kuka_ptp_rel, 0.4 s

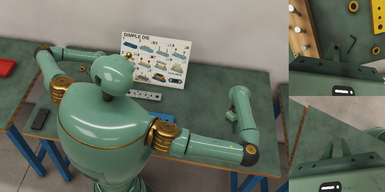R joints 72 77 -69 105 127 -138 23, 373 -492 194, -20 -28 -94, -82 57 0, 27. L joints 81 63 -102 111 91 -101 -13, 412 386 73, 6 34 -94, 99 -16 0, 17. Torso joints 390. Base. Camera -445 -415 1352, 54 28 -79, 47 -88 0

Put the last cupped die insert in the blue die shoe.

R: PTP_REL {A1 -0.19, A2 -0.05, A3 0.01, A4 -0.03, A5 -0.25, A6 0.23, A7 -0.13}
L: PTP_REL {A1 -0.05, A2 -4.52, A3 -1.47, A4 8.63, A5 -7.72, A6 2.06, A7 -14.02}
L: GRIP(0.0)
SET_torso({t1 1.1})
